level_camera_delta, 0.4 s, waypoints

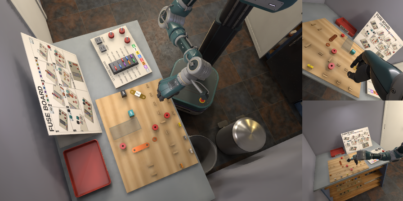R 143 942 319, -6 100 -2, -92 -6 -39, 5, tips 15 32 125, 15 62 126, 7 43 74, -10 40 66, -22 39 60. Base. Camera 1045, 8 95 31, 100 -8 0

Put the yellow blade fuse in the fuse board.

R571512418500501499499t500500500i500500500m500500500r500500499l500500499 B500500500
